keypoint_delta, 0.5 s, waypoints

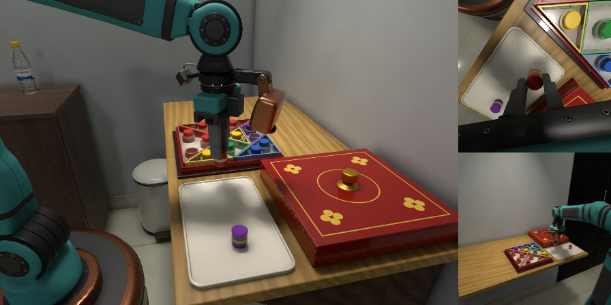R -20 263 519, 0 100 0, 39 0 92, 26. Camera 366, 0 46 89, 100 0 0

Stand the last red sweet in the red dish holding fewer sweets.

R431505626502500506499500498
